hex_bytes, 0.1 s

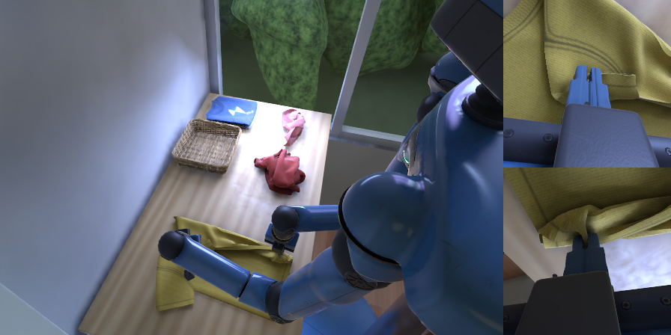R 122 1008 532, 3 99 12, -92 -2 38, 4. L -166 1002 542, 8 87 49, 99 -14 7, 4. Base. Camera 1036, 2 75 66, 100 -3 0

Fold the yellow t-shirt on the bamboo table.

805801801800800800FBD7FC800808800800800FC7800800800
